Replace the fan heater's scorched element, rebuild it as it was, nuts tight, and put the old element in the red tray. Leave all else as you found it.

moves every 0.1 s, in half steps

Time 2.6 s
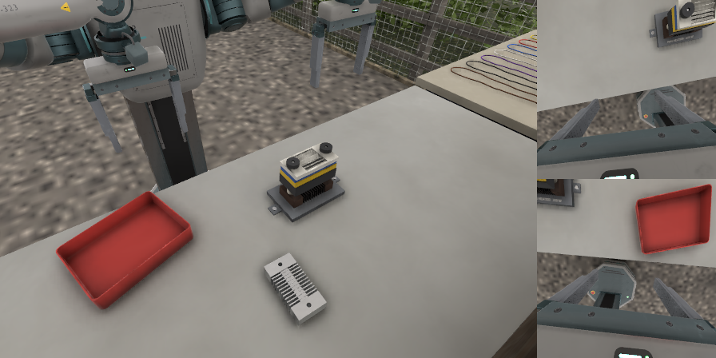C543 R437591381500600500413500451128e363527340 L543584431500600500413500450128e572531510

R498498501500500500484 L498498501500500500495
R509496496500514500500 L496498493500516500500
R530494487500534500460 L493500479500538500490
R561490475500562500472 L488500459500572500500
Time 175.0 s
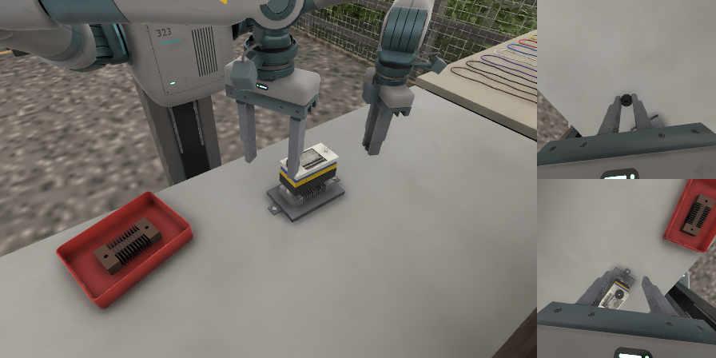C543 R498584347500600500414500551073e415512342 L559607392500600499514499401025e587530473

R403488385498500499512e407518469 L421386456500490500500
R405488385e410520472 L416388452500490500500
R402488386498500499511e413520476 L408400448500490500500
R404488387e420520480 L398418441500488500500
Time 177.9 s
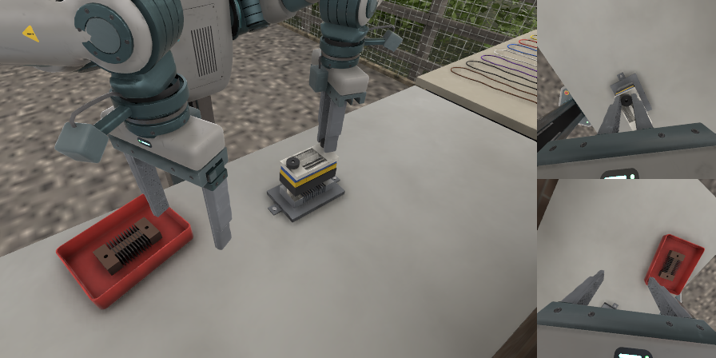C543 R472581315500600499414500551102e389518335 L529593375500600500526500403025e571516448

L499512502
L499512504
hold
L499504504
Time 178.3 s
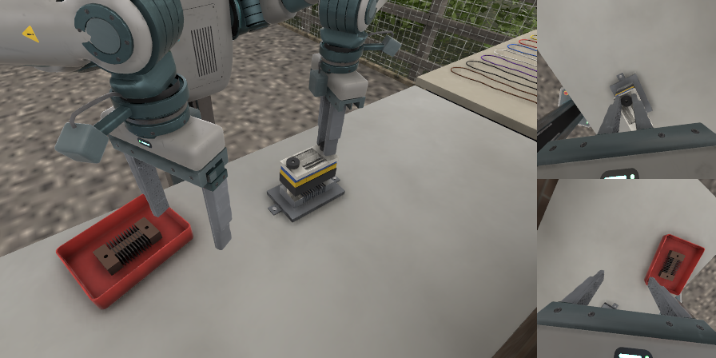C543 R472581315500600499414500551102e389518335 L529595375500600500526500403024e572517448

hold
hold
L497502503500546500500e503512495
L497502503500592500500
L497502503500632500500
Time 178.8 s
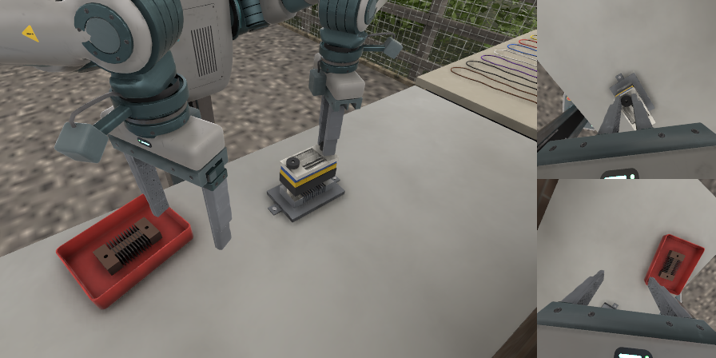C543 R472581315500600499414500551102e389518335 L529595375500600500509500400024e572518448

L497502503500646500500e513540491
L497502503500652500500
L497502503500654500500e510536492
L497502503500654500500
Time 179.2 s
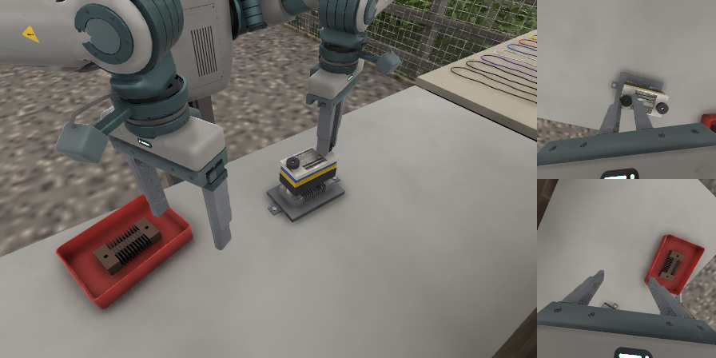C543 R472581315500600499414500551102e389518335 L529595375501600500443500418024e574524447

L497502503499656502500
L497502503501656502500e510538492
L499502504501656502500
L499502504502654501500
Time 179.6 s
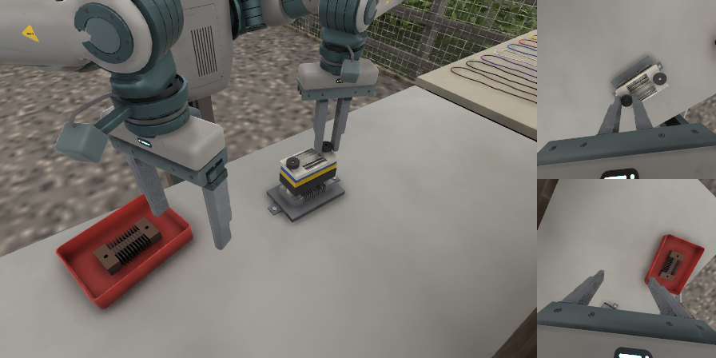C543 R472581315500600499414500551102e389518335 L529595374500600500400500498024e575529446

L499502504502654501500
L499502504500654500500e505532491
L499502504500654500500
L499502504500654500500
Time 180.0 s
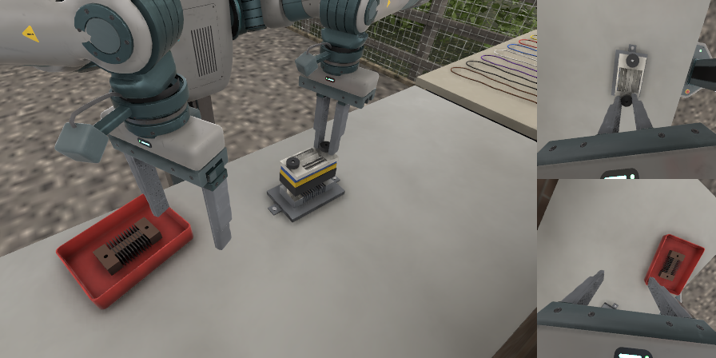C543 R472581315500600499414500551102e389518335 L529595375500600500431500572024e577533445

L499502504500656500500e503530490
L499502504500656500500
L499502504500656500500
L499502504500654500500e501528490
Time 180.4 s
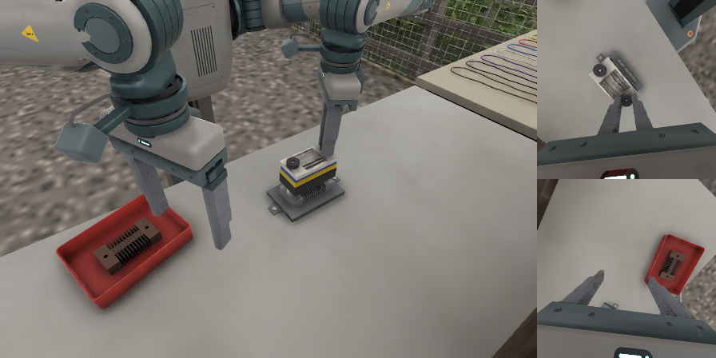C543 R472581315500600499414500551102e389518335 L529595375500600500497500600024e577538444

L499502504500654500500
L499502504500654500500
L499502504500656500500e500524492
L499502504500656500500
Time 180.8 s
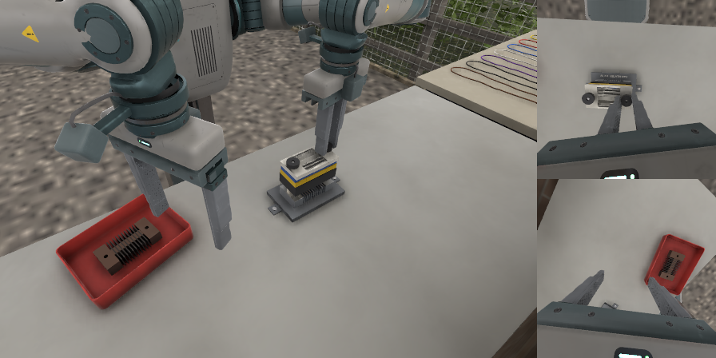C543 R472581315500600499414500551102e389518335 L529595375500600500579500561024e577541443

L499502504500656500500
L499502504500654500500e500520494
L499502504500646500500
L499502504500608500500
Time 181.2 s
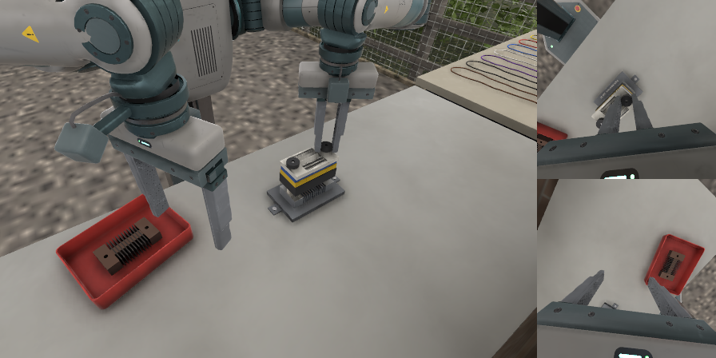C543 R472581315500600499414500551102e389518335 L529595375501600500599499483024e577544443

L499502504500564500500
hold
hold
hold
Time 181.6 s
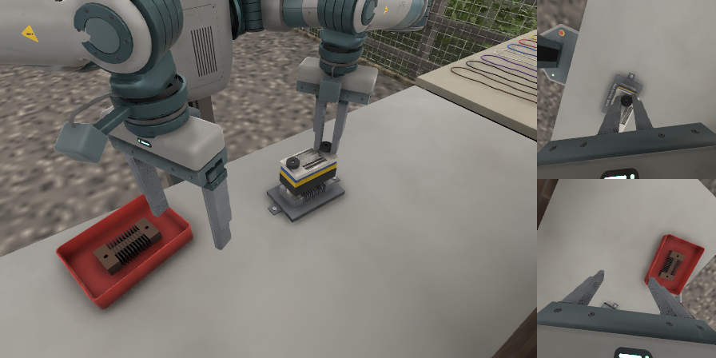C543 R471581315500600499414500551102e389518335 L529595375501600500590499457024e577545442

hold
L499498502500500500500
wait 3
L499500504500494500513
L499502504500482500500
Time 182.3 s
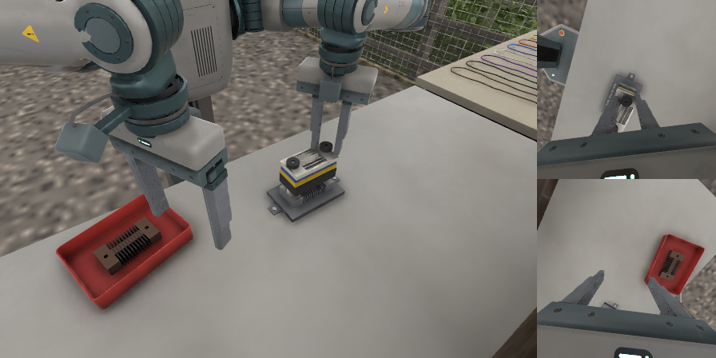C543 R472581315500600499414500551102e389518335 L529595375501600500591499458037e577545442

L499502504500444500500
L499500504499404502500
L499498502499372502500e498484501
L499498502500358500500
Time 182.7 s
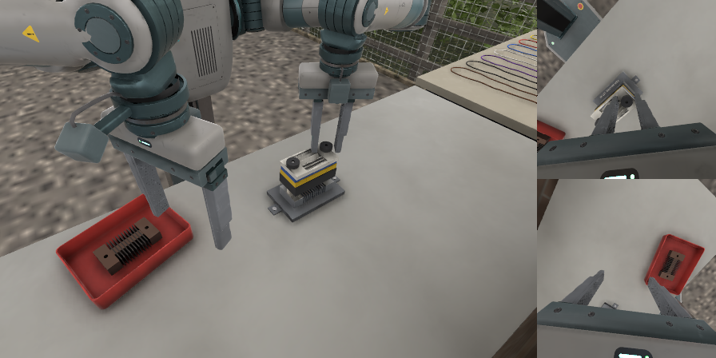C543 R472581315500600499414500551102e389518335 L529595375500600500600500507037e578544443

L499498502500352500500
L498498501500350500500
L499498502500348500500e498482501
L499498502500348500500
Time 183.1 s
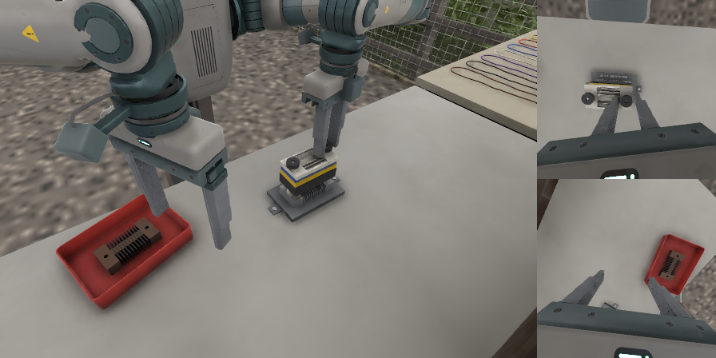C543 R472581315500600499414500551102e389518335 L529595375500600500563500577037e577541443

L499498502500348500500
L499498504500350500500e497478503
L499498502500350500500
L499498502500350500500
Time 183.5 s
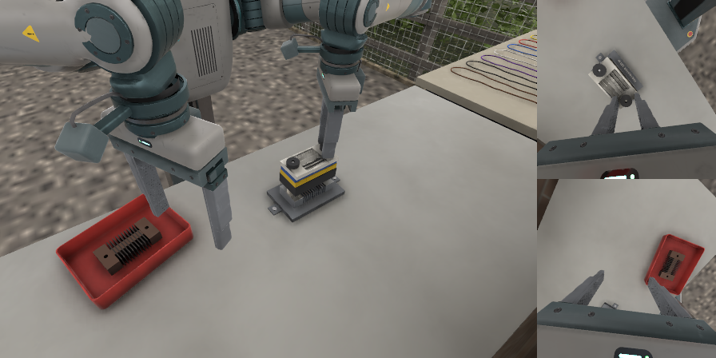C543 R472581315500600499414500551102e389518335 L529595375500600500486499599037e577537444

L499498502500348500500e495476503
L499498502500348500500
L499496502500348500500
L499498504500350500500e495474505
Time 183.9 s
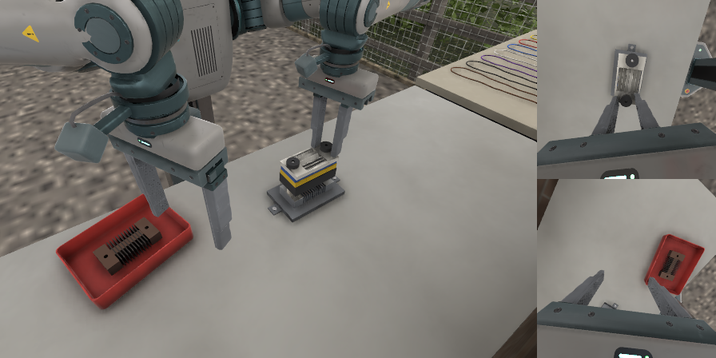C543 R472581315500600499414500551102e389518335 L529595375500600500418499557037e577534445

L499496502500350500500
L499498502500350500500
L499498502500348500500e491472502
L499498502500348500500
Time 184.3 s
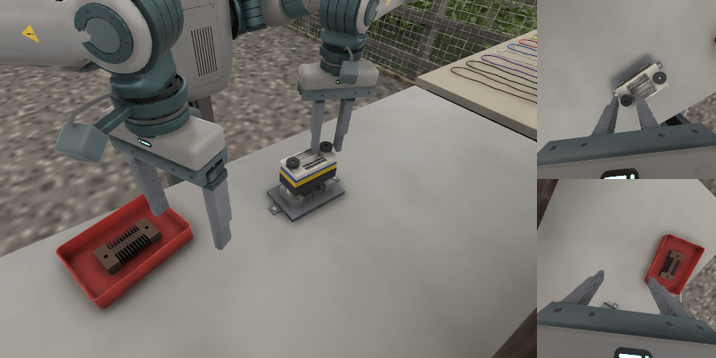C543 R472581315500600499414500551102e389518335 L529595375500600500402500479037e576529446

L499498502500348500500
L499498502500350500500e489468503
L498498501500350500500
L499498502500350500500
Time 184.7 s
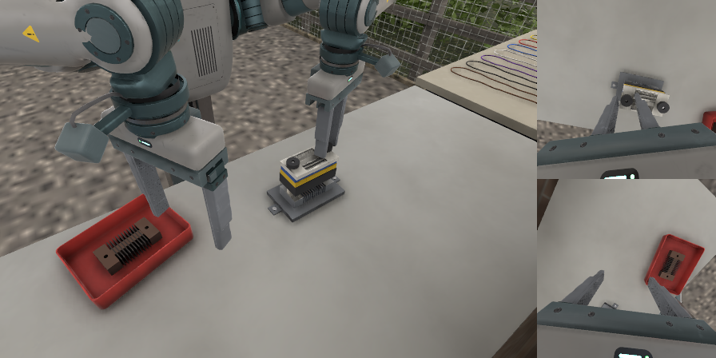C543 R472581315500600499414500551102e389518335 L529595375500600500449500414037e574524447

L499498504500350500500
L499498504498356499500e487468503
L499498502498392499500
L499496502498440499476
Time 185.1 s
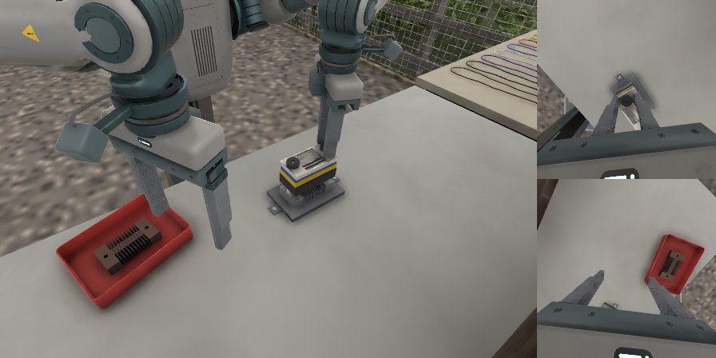C543 R472581315500600499414500551102e389518335 L529595375500600500518500402037e572518448

L499498502500516500500
L499498502500580500500
L499498504500624500500e512534493
L499498504500644500500
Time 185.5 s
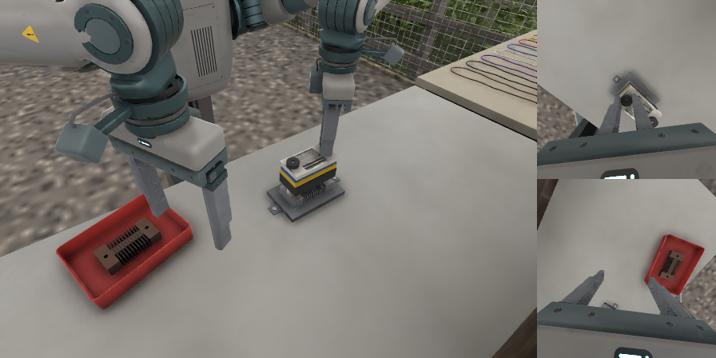C543 R472581315500600499414500551102e389518335 L529595375500600499480499402025e573520448

L499498504500650500500
L499498504502654501500e509538490
L499498504500654500500
L499498502500654500500
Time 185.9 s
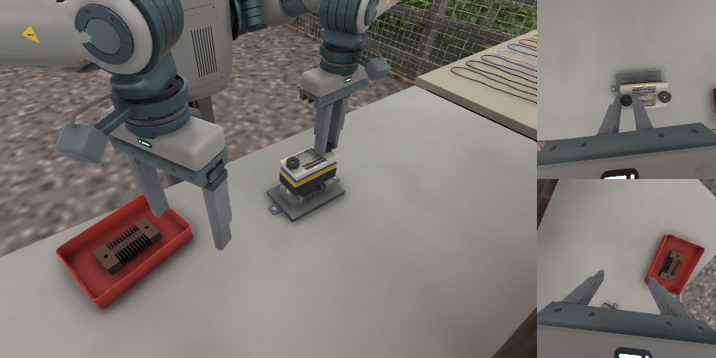C543 R472581315500600499414500551102e389518335 L529595375500600500414499449025e575526447

L499498502500654500500e506530491
L499498502500652500500
L499498502500652500500
L499498502500652500500
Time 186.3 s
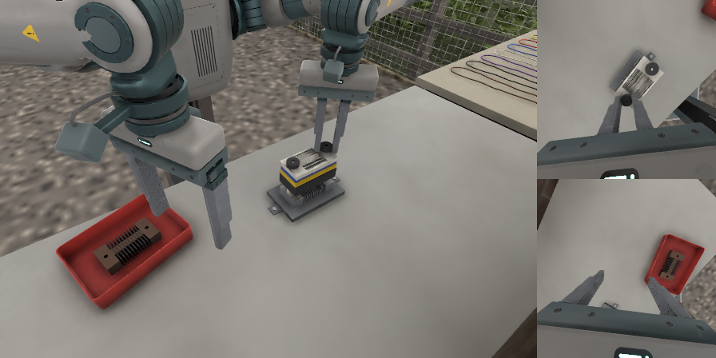C543 R472581315500600499414500551102e389518335 L529595375499600500404499529025e576531446

L499498504500654500500e505532491
L497498503498654499500
L497498503498654499500
L497498503500654500500e501526490
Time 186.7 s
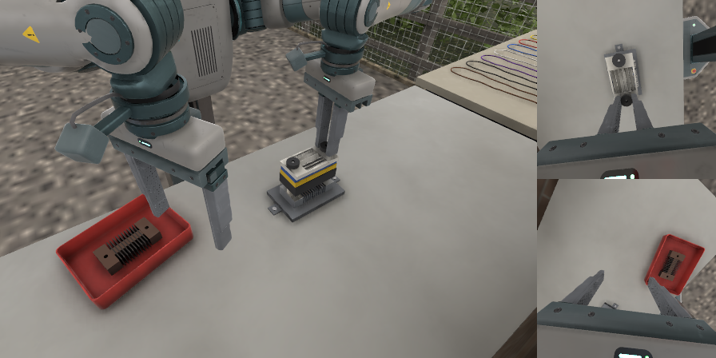C543 R472581315500600499414500551102e389518335 L529595375500600500457500590024e577535445

L497498503500654500500
L497498503500654500500
L497498503500654500500e500522492
L497498503500654500500
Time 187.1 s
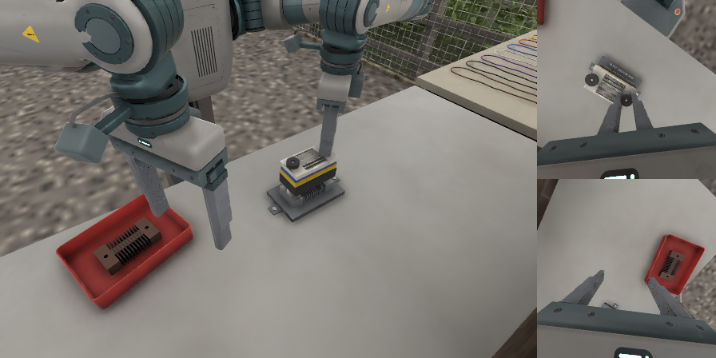C543 R472581315500600499414500551102e389518335 L529595375500600500538500592024e577539444

L497498503500654500500
L497500505500654500500
L498500506500654500500e500524492
L498500506500654500500
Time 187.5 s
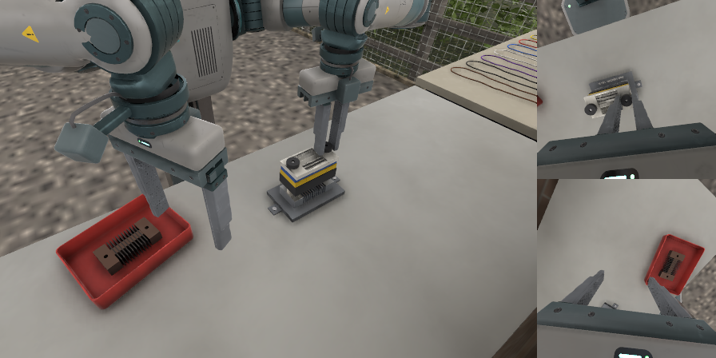C543 R472581315500600499414500551102e389518335 L529595374500600500594500533024e577543443

L498500506500654500500
L498500506500646500500e500520494
L498500506500606500500
L498500506501562498500
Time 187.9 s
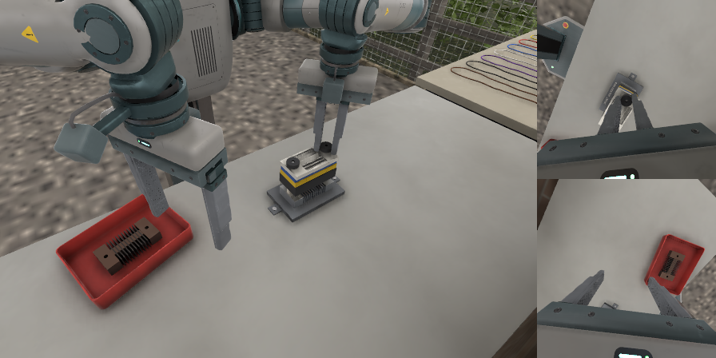C543 R471581315500600499414500551102e389518335 L529595374500600500593500463024e578545442

hold
hold
hold
hold
L499498504500500500500
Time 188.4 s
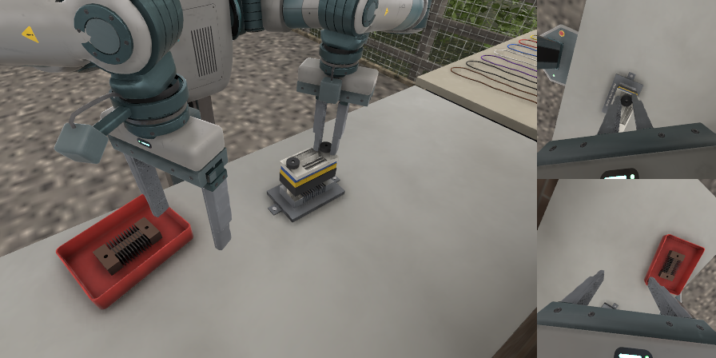C543 R472581315500600499414500551102e389518335 L529595374500600500590500456024e577546442

hold
hold
hold
L499498502500500500500
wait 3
L499498504500494500513
L499498504501480498500
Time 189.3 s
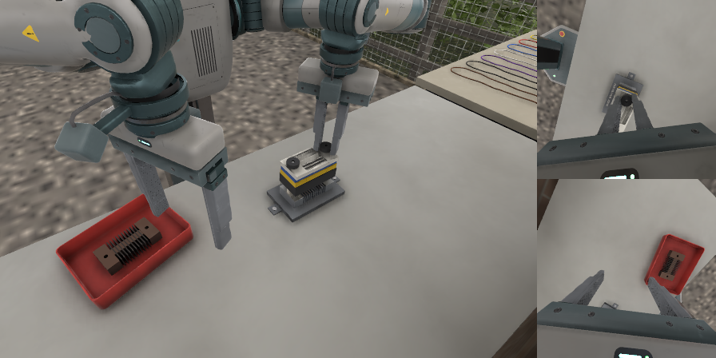C543 R472581315500600499414500551102e389518335 L529595374500600500590500456036e577546442

L498500506501442498500
L499500504500402500500
L499498504500370500500e499488502
L499498502500356500500
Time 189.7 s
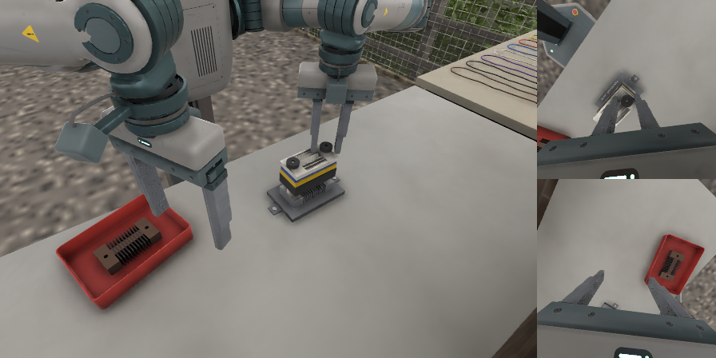C543 R472581315500600499414500551102e389518335 L529595375500600500600500497037e577545442

L499498502500352500500e497476503
L499498502500350500500
L499498502500348500500
L499498502500348500500
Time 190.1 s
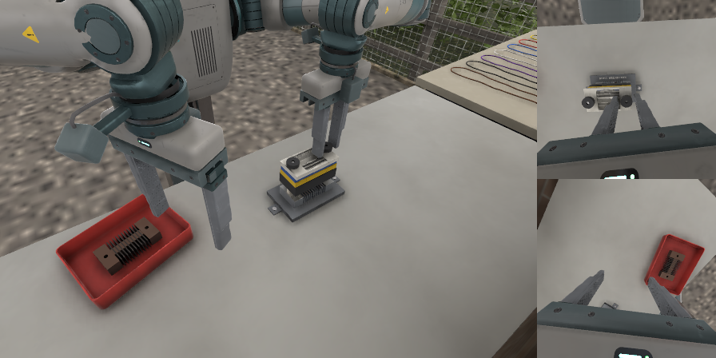C543 R472581315500600499414500551102e389518335 L529595375500600501571500570037e577541443

L499498502500348500500e498484501
L499498502500350500500
L499498502500350500500e497476503
L499498502500350500500
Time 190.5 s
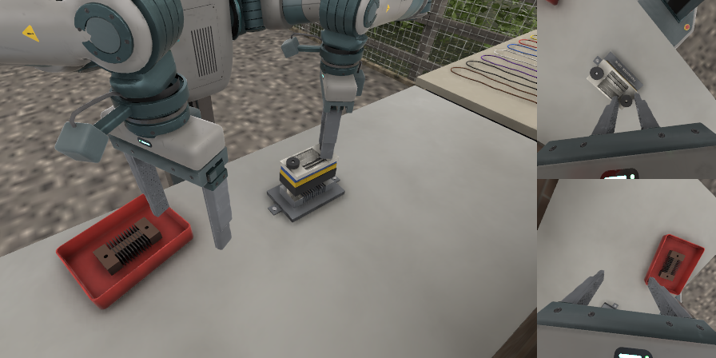C543 R472581315500600499414500551102e389518335 L529595375500600500497500600037e577538444

L499498504500348500500
L499498502500348500500e495476503
L499498502500348500500
L499498502500350500500
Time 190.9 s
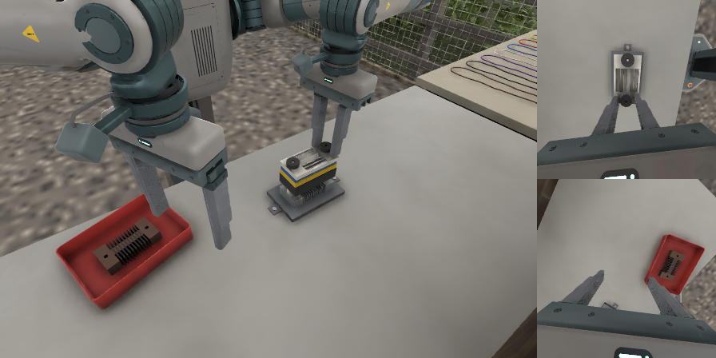C543 R472581315500600499414500551102e389518335 L529595375500600500424500565037e577534445

L499498504500350500500e493474502
L499498502500350500500
L499498502500350500500
L499498502500348500500e491472502
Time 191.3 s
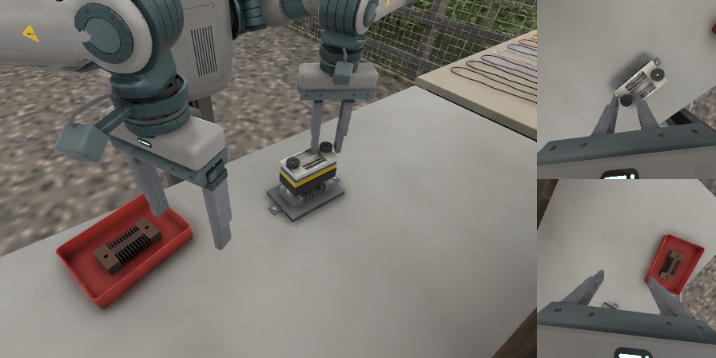C543 R472581315500600499414500551102e389518335 L529595375500600500400500499037e576530446

L499498502500348500500
L499498502500348500500
L499498502500350500500e489470503
L499498502500350500500
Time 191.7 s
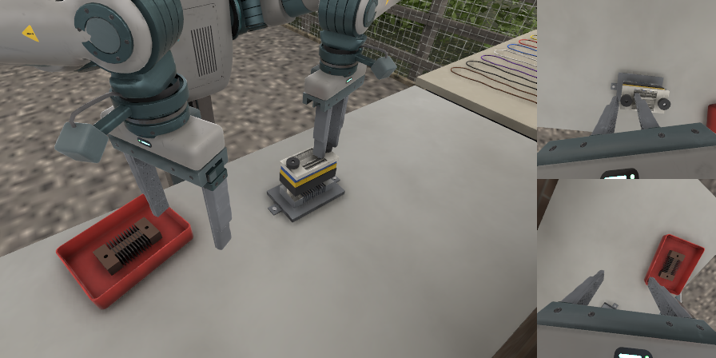C543 R472581315500600499414500551102e389518335 L529595375500600500441500419037e574525447

L499496502500350500500
L499496502500356500500e487468503
L499498504498392499500
L499498502498440499476
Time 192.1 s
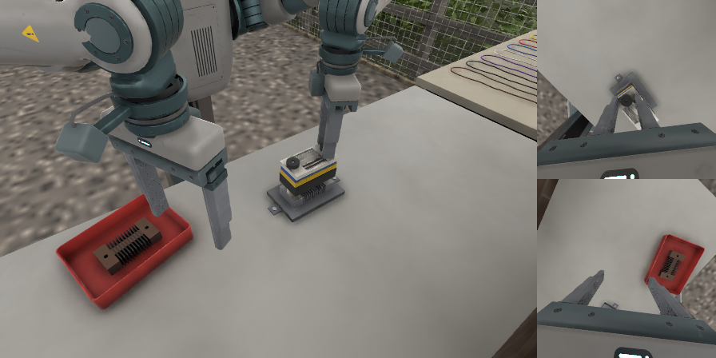C543 R472581315500600499414500551102e389518335 L529595375500600500514500401037e572520448

L499500504500516500500
L499498502500580500500
R499498502 L499498502500624500500e512534493
L499500502500644500500
